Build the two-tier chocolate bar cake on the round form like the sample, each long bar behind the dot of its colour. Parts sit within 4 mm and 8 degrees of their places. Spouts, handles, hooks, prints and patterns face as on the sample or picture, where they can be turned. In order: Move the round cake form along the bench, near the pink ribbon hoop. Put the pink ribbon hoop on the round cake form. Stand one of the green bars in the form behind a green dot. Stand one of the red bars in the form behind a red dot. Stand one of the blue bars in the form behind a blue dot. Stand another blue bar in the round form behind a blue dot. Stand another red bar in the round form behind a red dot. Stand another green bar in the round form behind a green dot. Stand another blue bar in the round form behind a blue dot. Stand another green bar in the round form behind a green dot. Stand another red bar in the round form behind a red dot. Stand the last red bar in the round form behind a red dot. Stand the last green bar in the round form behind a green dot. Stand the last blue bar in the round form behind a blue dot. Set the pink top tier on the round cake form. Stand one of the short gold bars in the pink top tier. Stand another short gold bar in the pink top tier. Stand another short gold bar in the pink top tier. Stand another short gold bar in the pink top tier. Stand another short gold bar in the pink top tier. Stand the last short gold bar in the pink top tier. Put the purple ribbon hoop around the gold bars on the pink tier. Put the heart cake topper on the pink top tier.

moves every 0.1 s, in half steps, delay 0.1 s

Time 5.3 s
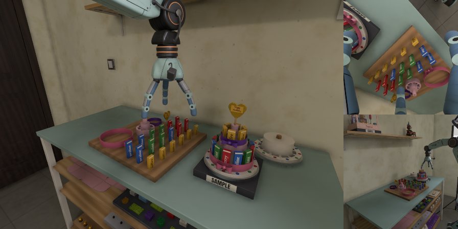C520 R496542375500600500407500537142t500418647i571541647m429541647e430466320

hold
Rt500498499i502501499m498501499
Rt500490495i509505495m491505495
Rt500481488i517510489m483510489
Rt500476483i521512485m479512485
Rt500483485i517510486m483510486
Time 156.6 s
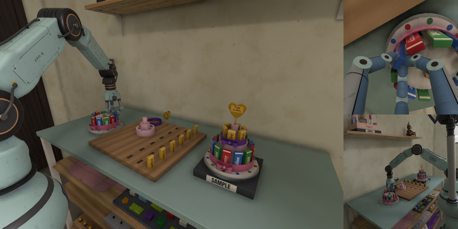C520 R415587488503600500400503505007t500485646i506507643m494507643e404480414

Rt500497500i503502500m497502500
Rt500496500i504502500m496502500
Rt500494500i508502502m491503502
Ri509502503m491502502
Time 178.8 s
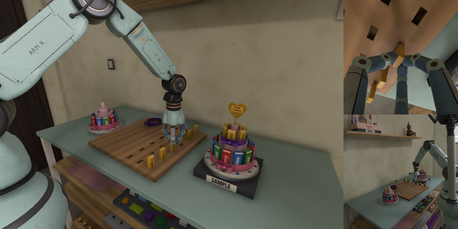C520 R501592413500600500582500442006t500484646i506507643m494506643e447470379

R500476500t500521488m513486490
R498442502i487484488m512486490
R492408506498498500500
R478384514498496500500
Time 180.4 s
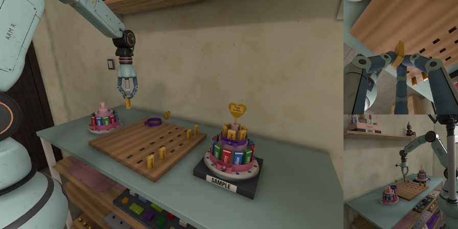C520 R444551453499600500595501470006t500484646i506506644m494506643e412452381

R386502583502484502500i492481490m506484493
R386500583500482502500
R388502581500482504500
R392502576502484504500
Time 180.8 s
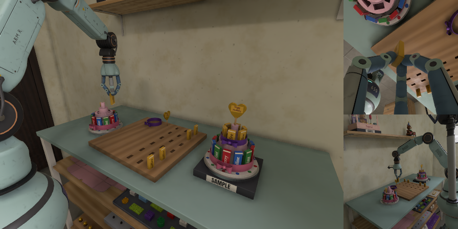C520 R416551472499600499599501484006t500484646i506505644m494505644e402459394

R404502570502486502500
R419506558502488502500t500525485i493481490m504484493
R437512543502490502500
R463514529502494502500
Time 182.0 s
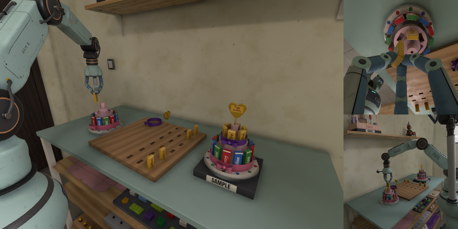C520 R391554489497600500600503497006t500484646i506505644m494505644e394468405

R502518500498500498500
R502544502
R500566502498498496500t500526484i494482491
R500564500
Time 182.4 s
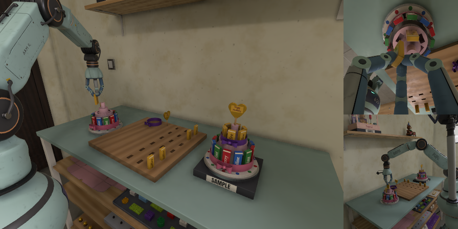C520 R392561490498600499600502497006t500484646i506505644m494505644e394471408

R500548500
R500530500
R500516500
R500508498
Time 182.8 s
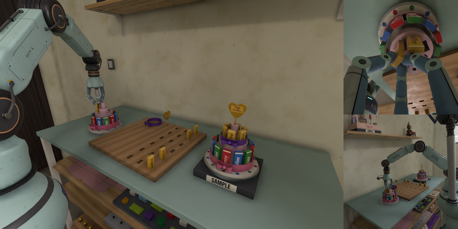C520 R392570490499600499600501498006t500484646i506505644m494505644e394473410

hold
R500500500
hold
Rt500520488i493489493m505491495
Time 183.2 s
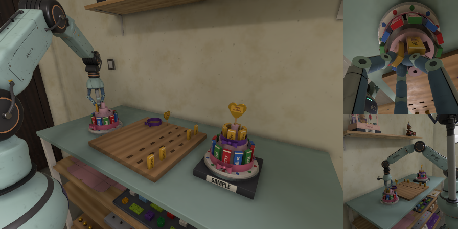C520 R392571490499600499600501498006t500484646i506505644m494505644e394474411

Rt500507497i498495498m501496499
Rt500499500i501500500m499500500
Rt500497500i503501500m497501500
Rt500496500i505502500m496502500
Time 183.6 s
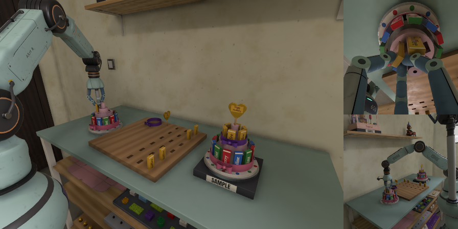C520 R392571490499600499600501498009t500481647i507506644m493506644e394474411

Rt500496499i510504501m491504501
Ri509504502m491504502
Rt500501500
R500498500t500498501i506503502m493503502
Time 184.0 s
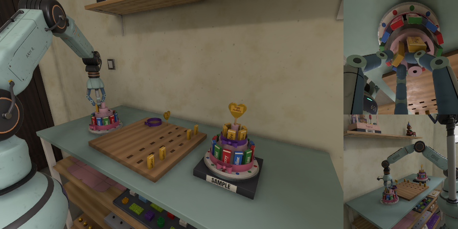C520 R392571490499600499600501498024t500477646i516510645m484510645e394474411

R502482498500498500500i505502501m495502501
R506462492500494500500
R518440480500486500500t500499500
R529428463500476500500
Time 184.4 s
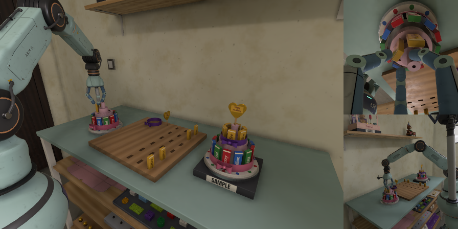C520 R392567489499600499600501500033t500476647i521512647m479512646e394471409

R547446443500462500500
R562476425500448502500
R576494408500436502500
R584498398500428500500
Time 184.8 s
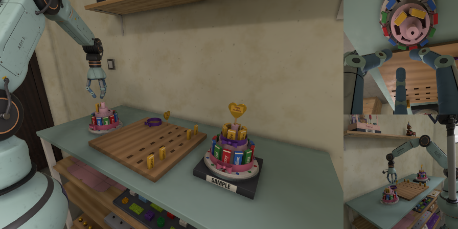C520 R404556475499600500594501533034t500475647i521513647m479512646e400458393

R590498392500424500500
R590500392500424500500
R590500392500424500500
R590500392498424500500
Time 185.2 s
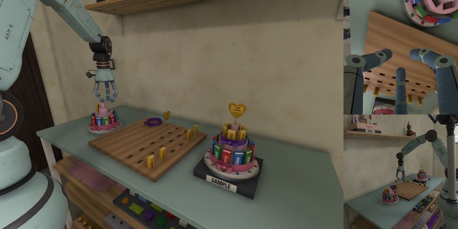C520 R424556451499600500561500579034t500475647i521513647m479512646e405449376

R588500394498424498500
R588500394500424498500
R592500392500422500500
R590502392498424500500
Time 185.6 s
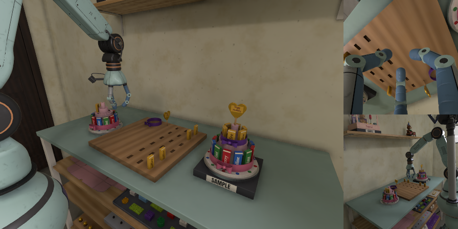C520 R444556427499600501507499600034t500475647i521513647m479512646e408445364

R592506392498422498500
R590516394500424498500
R588544398500428498500
R580572406498434498500
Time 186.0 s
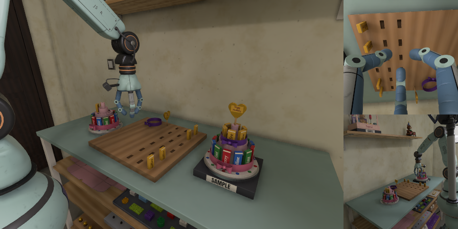C520 R464559404499600501452499588034t500475647i521513647m479512646e412444359

R566590425498444498500
R553598439500456498500
R533578461500472498500
R520556478498484498500
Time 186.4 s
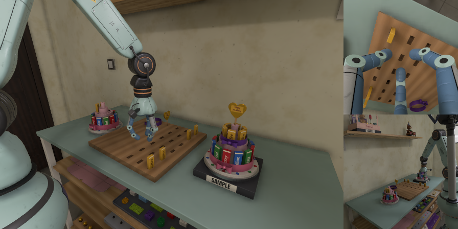C520 R476576389499600501424499565034t500475647i521513647m479512646e424449362

R510530492
R504510498
R500502500
hold
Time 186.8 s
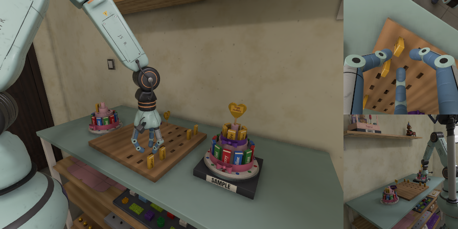C520 R479584386500600500420500559034t500475647i521513647m479512646e430452363

hold
R500508502
R500516502500498500500t500501500i499499500
R500528502t500505498i495497498m505497498
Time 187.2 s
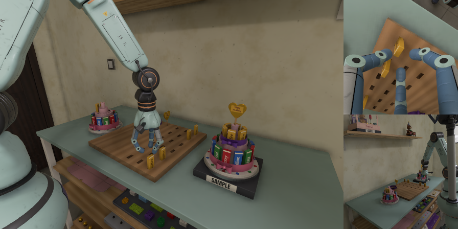C520 R478584386500600500420500560034t500475647i521513647m479512646e431452364

R500538500t500501500i499500500m500499500
R500534500t500505498i495497498m505497498
R500520500t500503501i498499501m502499501
R500510500t500503501i498498501
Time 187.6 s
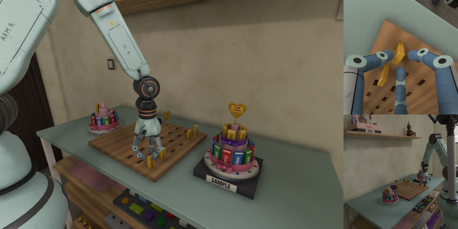C520 R478591387500600500419500559028t500478646i519511646m481511646e435456366

Rt500503501i498499501m502499501
R500500500t500505500i496498500m503498500
Rt500505500i496498500m504498500
Rt500501500i498499500m504498500
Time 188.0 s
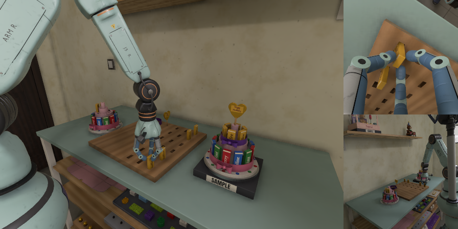C520 R478592387500600500419500559019t500484647i515509647m484509647e436456367

Rt500507496i491494495m509495495
Rt500515491i482488488m518489488
R500498500t500522487i476484482m522486483
R500488500i482486486m516486488
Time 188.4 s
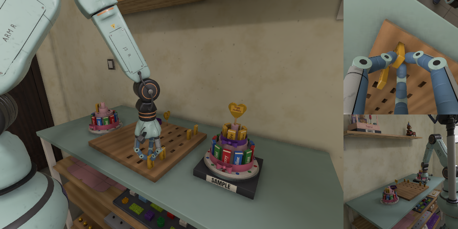C520 R478592387500600500419500559010t500485646i509508644m491508644e436456367

R500472502t500522488i487486489m511487491
R496434504500502500500t500521488i488485489m510486491
R490398512500504500500
R477374527500512500500
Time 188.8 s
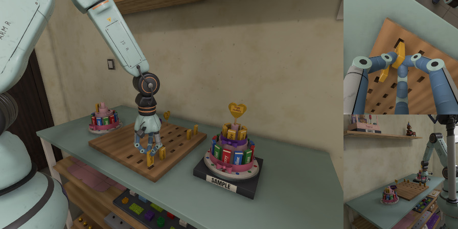C520 R478582387500600500420500560007t500485646i506507643m494507642e427450362

R461370545500520500500i489484489m509485491
R443396567500530502500
R428428588498538502500
R416464602498544502500i490483490m508484492
